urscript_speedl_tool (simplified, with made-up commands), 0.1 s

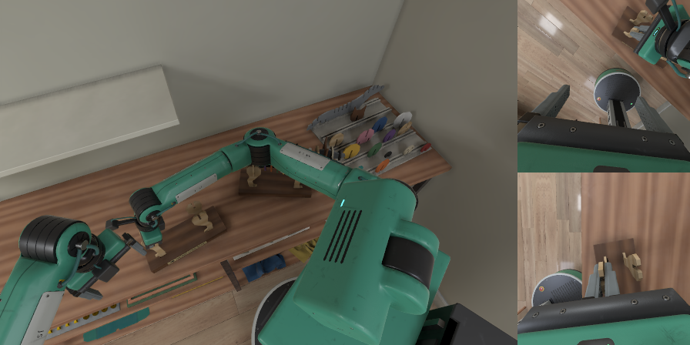R -384 830 285, -29 94 -18, -52 0 85, 5. L -337 614 147, 1 100 0, 62 0 78, 110. Base. Camera 994, -3 83 55, 100 4 0

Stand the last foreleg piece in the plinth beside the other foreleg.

right: speedl(in_tool([-0.003, 0.010, 0.021, 0.00, 0.00, 0.00]), a=5)
right: rq_move(255)
left: speedl(in_tool([0.000, 0.000, 0.000, 0.00, 0.00, 0.00]), a=5)
left: rq_move(0)
set_base([0.000, 0.000, 0.00])
